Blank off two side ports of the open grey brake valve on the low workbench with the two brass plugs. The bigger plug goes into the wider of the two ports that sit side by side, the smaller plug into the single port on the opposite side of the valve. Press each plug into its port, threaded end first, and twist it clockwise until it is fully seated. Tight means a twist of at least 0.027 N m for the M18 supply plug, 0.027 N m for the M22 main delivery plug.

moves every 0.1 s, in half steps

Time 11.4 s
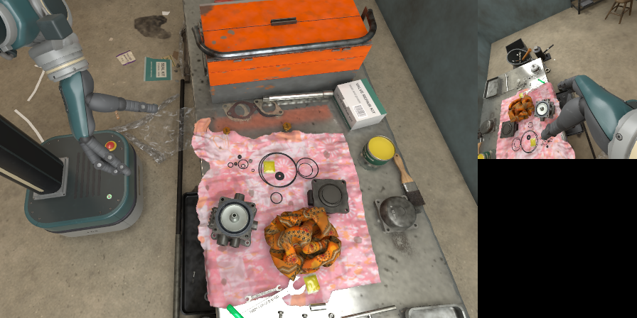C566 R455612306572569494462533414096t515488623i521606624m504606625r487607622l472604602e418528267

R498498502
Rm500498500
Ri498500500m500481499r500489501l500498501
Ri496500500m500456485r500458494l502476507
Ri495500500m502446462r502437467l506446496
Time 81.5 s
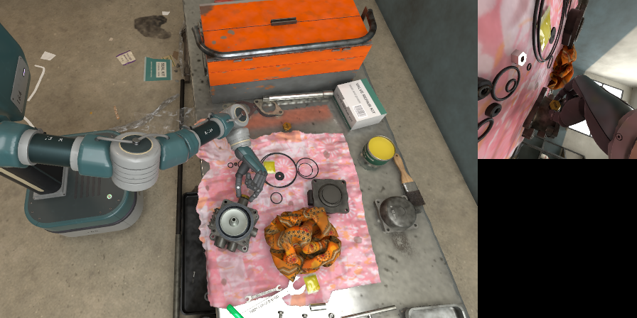C566 R505701309469541414594500466011t515529624i515564626m506544572r491540563l479539557e445639309

Rm500500497r500500498
hold
Rm500500498r499501498l500501499
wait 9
Rt500504499i500496499m500500501r500500501l500500501
Rt500497500i500503500m500500502r500500502l500500502
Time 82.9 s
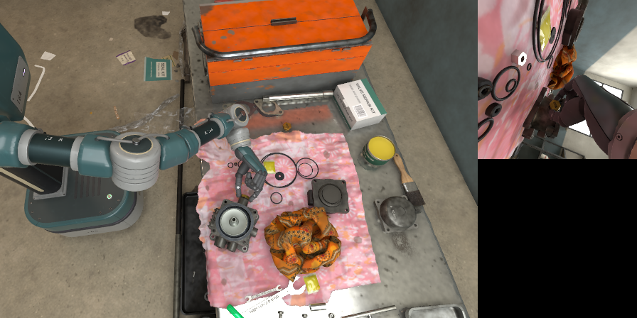C566 R505701309469541414594500466011t515529624i515565626m507544569r490541561l479540555e445639309

Rt500495500i501505500m500500503r500500503
Rt496496500i505503500m500500503l501500502
Rt489500500i510499500r500500502
Rt485506500i513495500m500500502r500500502l500500502
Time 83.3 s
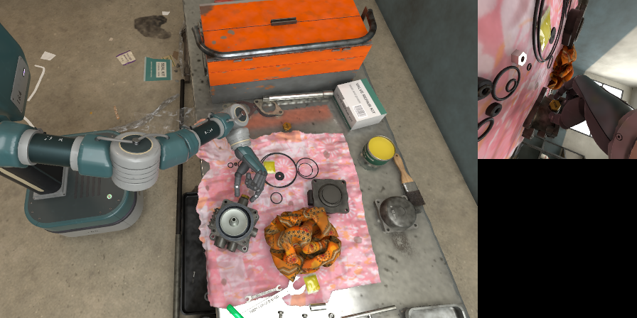C566 R505701309469541414594500466017t510524624i521568626m507544572r490540564l479540558e445639309

Rt487508500i511493500
Rt495508500i505493500m500501502r500500502
Rt502508500i499493499l501500501
Rt506507500i496493499
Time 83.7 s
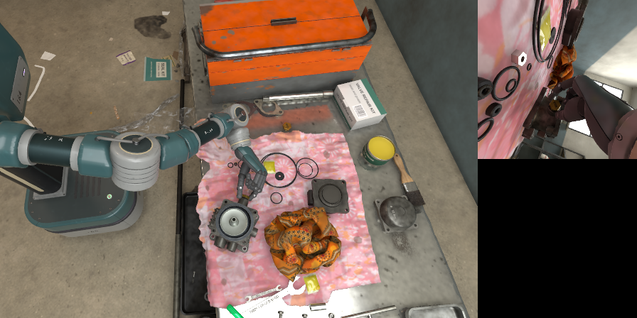C566 R505701309469541414594500466004t499533624i531560626m507545574r490540566l479540560e445639309

Rt507505500i496495499m500500501
Ri496496499l500500501
Rt507503499i496496498r500500501
Rt508503499i495497498
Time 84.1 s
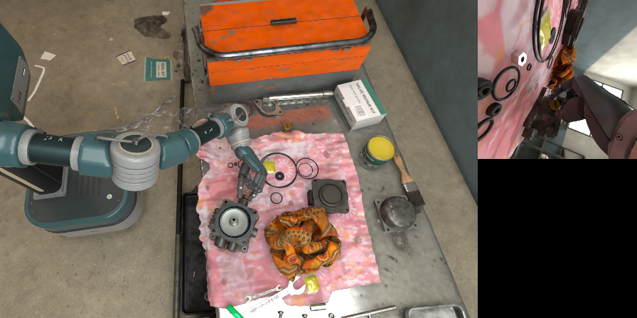C566 R505701309469541414594500466005t502533625i528560626m507545575r490540567l479540561e445639309

Rt509503499i493497498
Rt510503499i493497499m500500501
Rt510503499i493497499
Rt509504499i494496499
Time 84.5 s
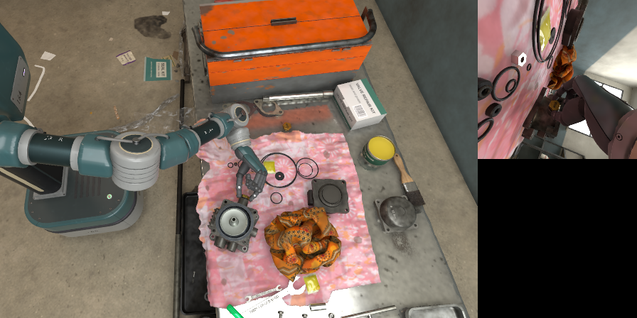C566 R505701309469541414594500466009t510530624i520564626m507545576r490540568l479540561e445639309

Rt507505499
Rt504500500i497500500
Rt502497500i498503500
Rt502495500i499505500
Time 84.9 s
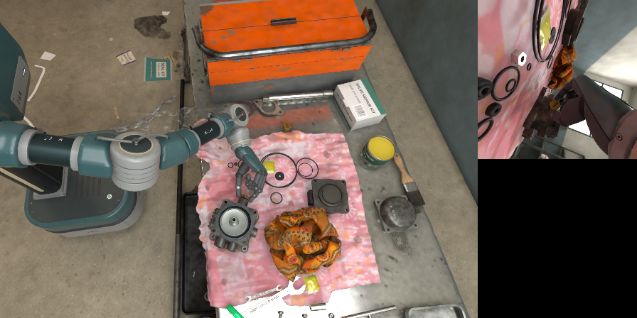C566 R505701309469541414594500466012t516528625i515566626m507545576r490540568l479540561e445639309

Rt498496499i501504499
Rt492499500i508501500
Rt485504500i513496500
Rt484507500i514493500
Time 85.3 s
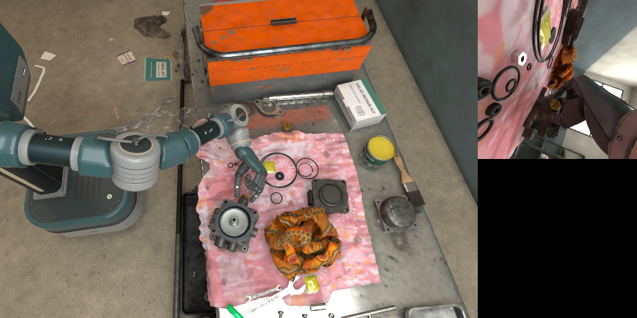C566 R505701309469541414594500466016t508525625i523568626m507545576r490540568l479540561e445639309

Rt491508500i509492500
Rt499508499i502493499
Rt505508500i497493499
Rt506507499i495493498
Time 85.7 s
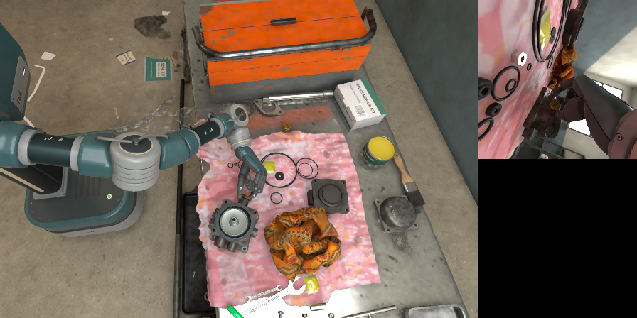C566 R505701309469541414594500466003t500534624i530559625m507545576r490540568l479540561e445639309

Rt506504500i496496499
Rt507503500i496497499
Rt507503500i495497499
Rt508502499i494498499
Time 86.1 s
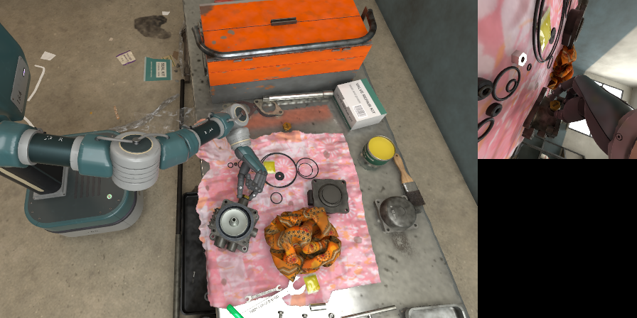C566 R505701310469541414594500466004t502533625i528560626m507545576r490540568l479540561e445639309

Rt509502499i493498499
Rt510503498i493497498
Rt510503499i494496498
Rt508504499i495495499
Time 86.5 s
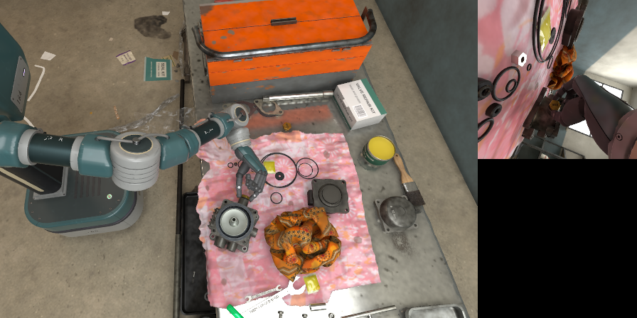C566 R505701309469541414594500466010t512530624i518564626m507545576r490540568l479540561e445639309

Rt506505499i497495499
Rt503498500i498501500
Rt501495500i499504500
Rt500495500
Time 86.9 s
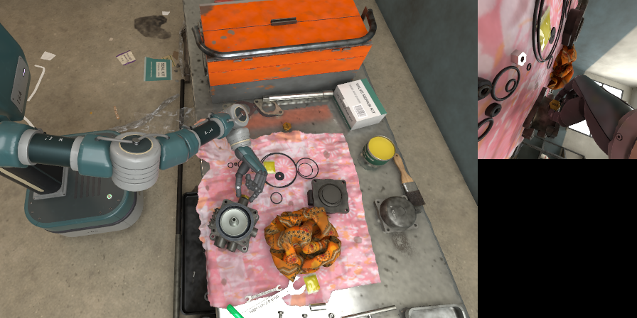C566 R505701309469541414594500466013t516527624i515566626m507545576r490540568l479540561e445639309

Rt494497500i505502500
Rt488502500i512499500
R498498500t484506500i515494500
Rt488508499i511492499
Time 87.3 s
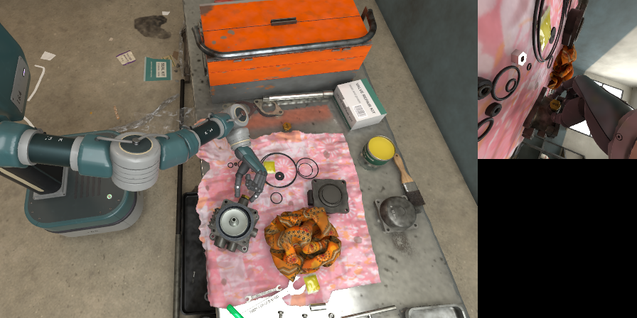C566 R505701309469541414594500466014t504527625i527566626m507545576r490540568l479540561e445639308

Rt495508499i504493499
Rt502508500i498493499
Rt505507500i495493499
Rt506504500i496495499
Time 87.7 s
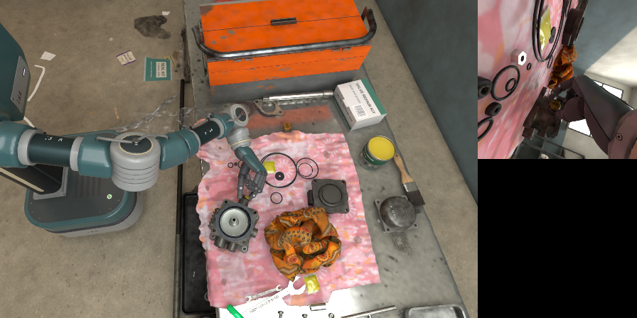C566 R505701309469541414594500466003t500534624i530559626m507545576r490540568l479540561e445639308

Rt506503500i496496499
Rt507503500i496497499
Rt508502499i495497498
Rt509502499i494497498
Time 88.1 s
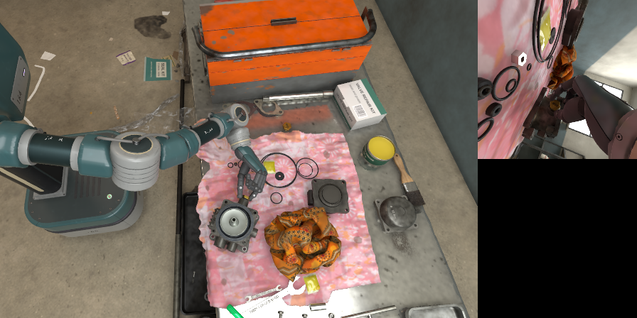C566 R505701309469541414594500466004t503534625i527561626m507545576r490540568l479540561e445639309

Rt509502499i493497498
Rt509503499i493496498
Rt509504499i494495499
hold
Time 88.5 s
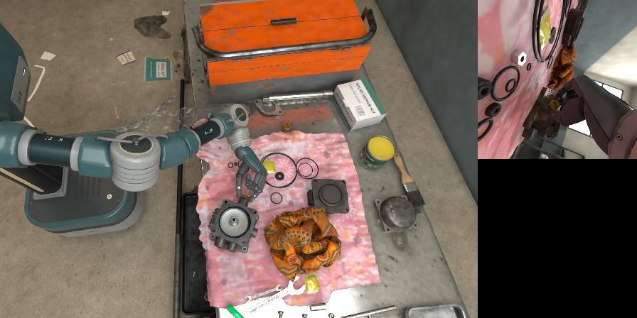C566 R505701309469541414594500466010t513530624i517565626m507545576r490540568l479540561e445639308

Rt504499500i498500500
Rt502496500i499503500
Rt501495499i499504499
R498500500t496496499i502503499
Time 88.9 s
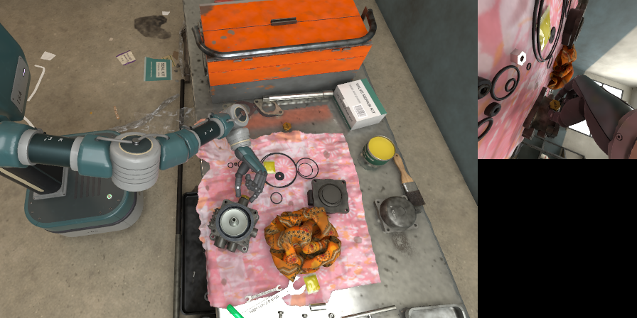C566 R505701309469541414594500466015t516526624i515567626m507545576r490540568l479540561e445639308

Rt490499500i509500500
Rt485504500i514496500
Rt486508500i514493500
Rt492508500i507492500
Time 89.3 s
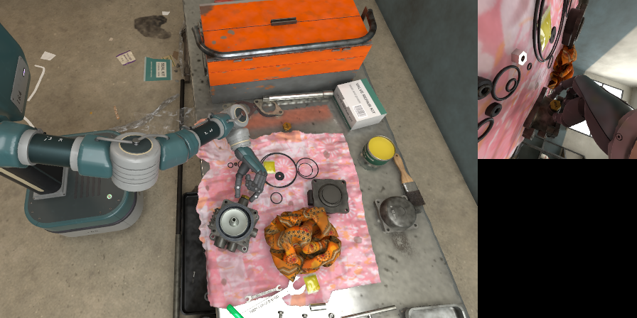C566 R505701309469541414594500466011t501528624i529565626m507545576r490540568l479540561e445639308

Rt500508500i500493499
Rt505508500i496492499
Rt506507500i495494499
Rt506504500i496496499
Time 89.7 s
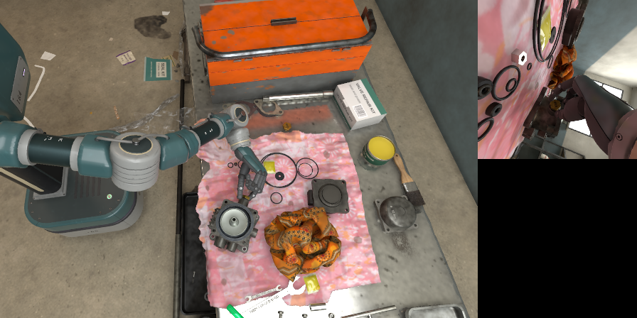C566 R505701309469541414594500466002t500534625i529558626m507545576r490540568l479540561e445639308

Rt507503500i496497499
Rt508502499i496498498
Rt509502499i494498498
Rt509502499i493498499
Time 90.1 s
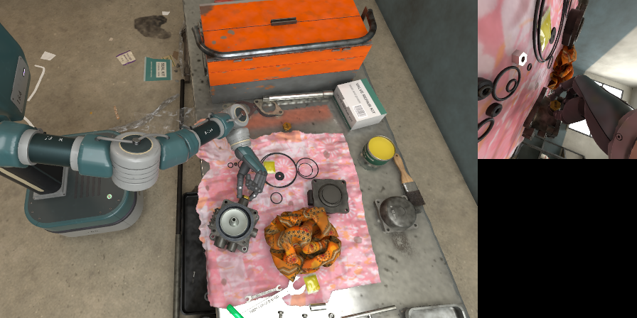C566 R505701309469541414594500466006t505532624i525562626m507545576r490540568l479540561e445639309

Rt510503499i493497499
Rt509504499i494496499
Rt507504498i495495498
Rt505505498
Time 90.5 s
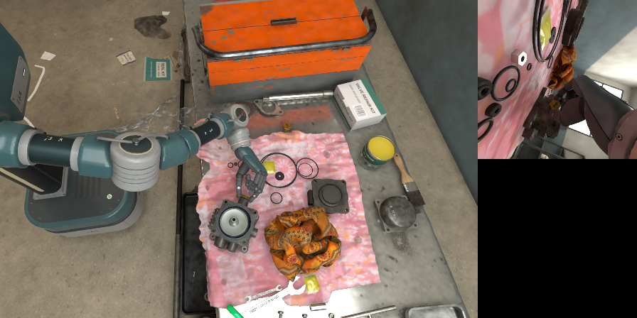C566 R505701309469541414594500466010t514530624i517564626m507545576r490540568l479540561e445639308

Rt502497500i498502500
Rt501495500i499505500
Rt499495500i501504500
Rt493498500i507502500
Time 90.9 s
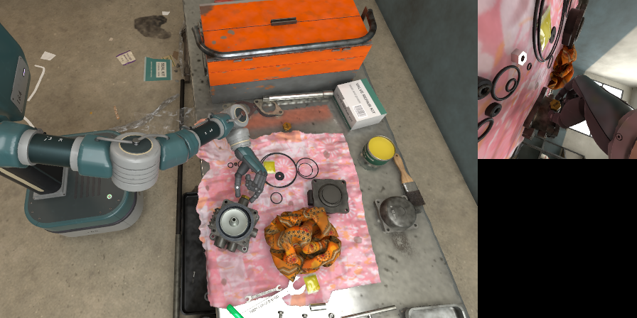C566 R505701309469541414594500466016t516525624i515568626m507545576r490540568l479540561e445639308

Rt487502500i513497500
Rt484507500i514493500
Rt489508500i509492500
Rt497508500i502493499
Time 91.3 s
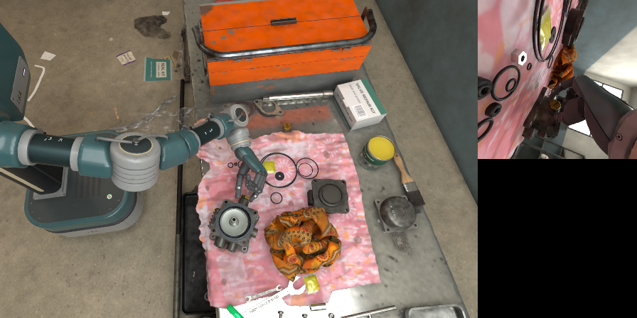C566 R505701309469541414594500466009t499530624i531563626m507545576r490540568l479540561e445639308

Rt503508500i497493499
Rt506507500i496493499
Rt506504500i496495499
Rt506503500i496496499
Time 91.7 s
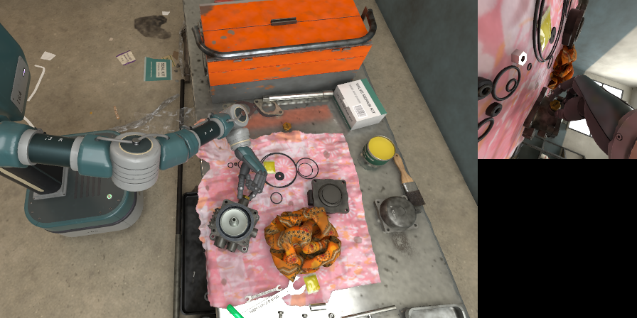C566 R505701309469541414594500466003t500534625i529559626m507545576r490540568l479540561e445639308

Rt507503499i495497498
Rt509502499i495498498
Rt510502499i494498498
Rt510502499i494497499
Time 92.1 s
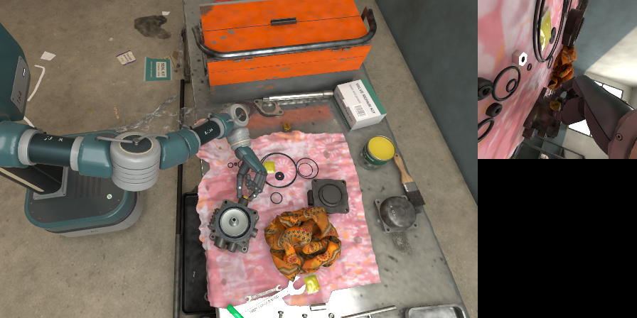C566 R505701309469541414594500466006t505532624i525562626m507545576r490540568l479540561e445639309

Rt509503499i493496499
Rt508504499i494495499
Rt506505499
Rt503498500i498501500
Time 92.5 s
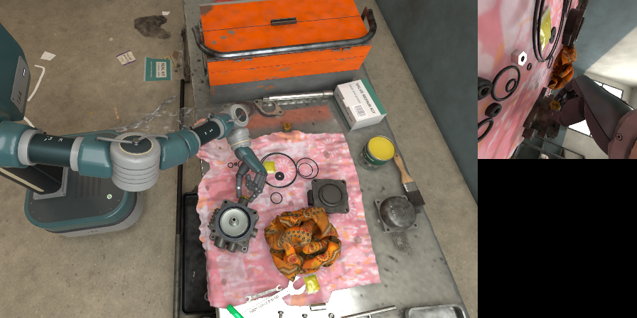C566 R505701309469541414594500466010t514529624i516564626m507545576r490540568l479540561e445639308

Rt502495500i499504500
hold
Rt496497500i504503500
R498498500t488501500i510499500
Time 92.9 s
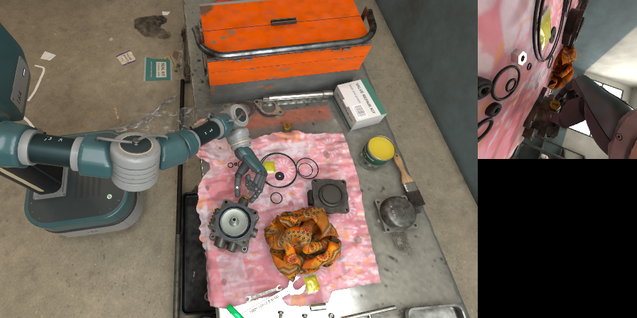C566 R505701309469541414594500466017t516525625i516568626m507545576r490540568l479540561e445639308

Rt484505500i515495500
Rt486508499i513493499
Rt494508499i506493499
Rt501508500i499493499
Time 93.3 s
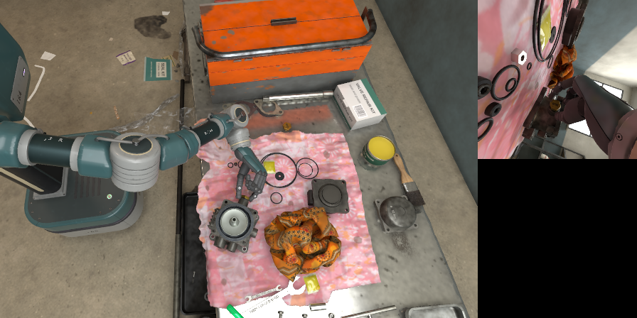C566 R505701309469541414594500466008t499531624i531563626m507545576r490540568l479540561e445639308

Rt505507500i495493499
Rt506505500
Rt506504500i496496499
Rt507503500i496497499
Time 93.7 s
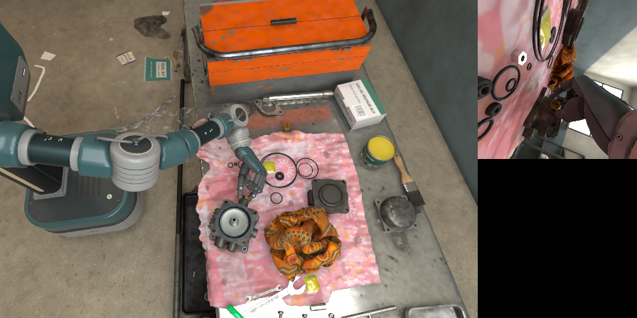C566 R505701309469541414594500466003t501534624i529559626m507545576r490540568l479540561e445639308

Rt508502500i495498499
Rt509502499i494498498
Rt510502498i494498498
Rt509503498i493497498
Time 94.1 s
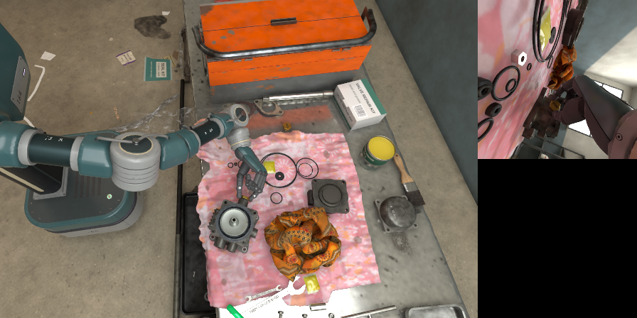C566 R505701309469541414594500466007t506531625i523562626m507545576r490540568l479540561e445639308

Rt509504499i494496499
Rt507505499i495495499
Rt504499500i497500500
Rt502497500i499503500
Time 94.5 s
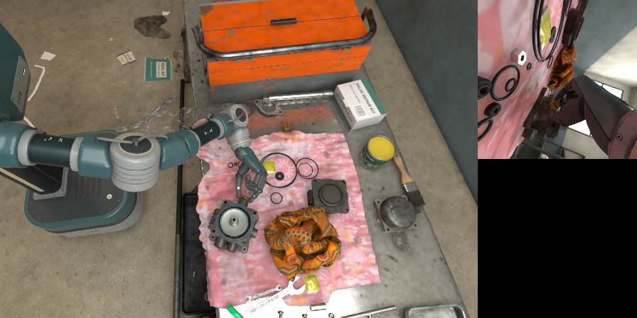C566 R505701309469541414594500466011t515529624i515565626m507545576r490540568l479540561e445639308

Rt501495500i499504500
Rt498496500i502503500
Rt492499500i508501500
Rt486504500i514497500
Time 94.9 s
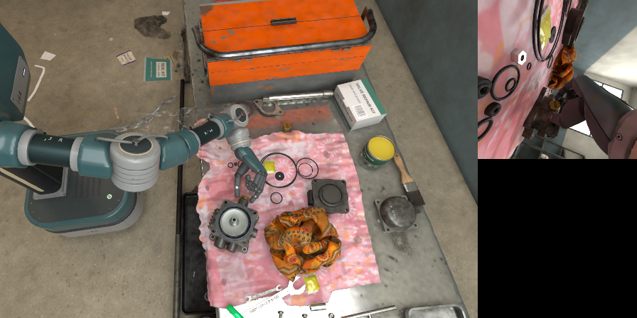C566 R505701309469541414594500466017t513525624i518568626m507545576r490540568l479540561e445639308

Rt485507500i514493500
Rt490508500i508492500
Rt498508499i501493499
Rt504508500i496493499
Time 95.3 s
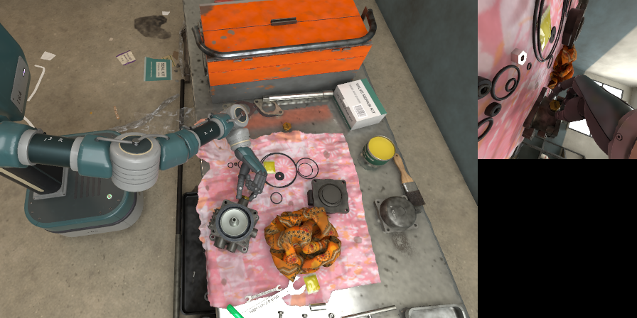C566 R505701309469541414594500466006t498532625i531561626m507545576r490540568l479540561e445639308

Rt506507500i495493499
Rt506504500i497496499
Ri497497499
Rt507502499
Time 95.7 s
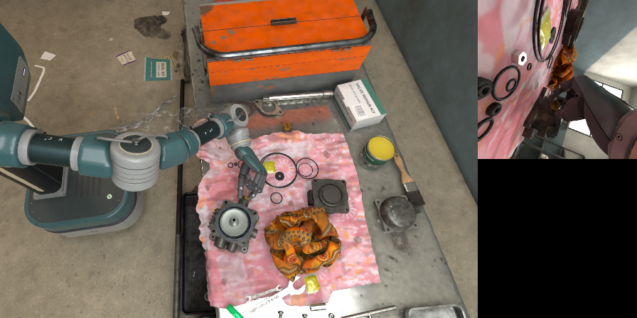C566 R505701309469541414594500466002t501534625i528558626m507545576r490540568l479540561e445639308

Ri496498498
Rt507502499i495498498
Rt507502499i495498498
R498498498500500500500t507503499i495497499
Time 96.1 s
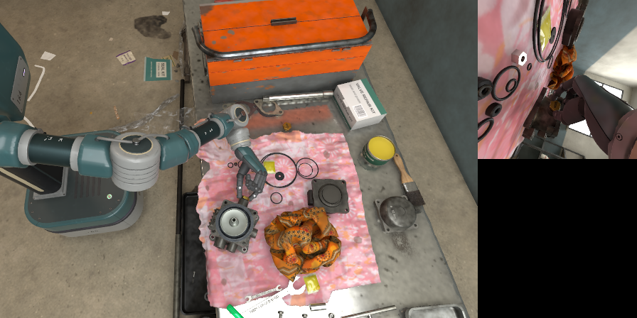C566 R505701309469541414594500466006t505532624i525561625m507545576r490540568l479540561e445639308

Rt507503499i496497499
R498498500
Rt501498500i499502500
Rt500495500i501504500
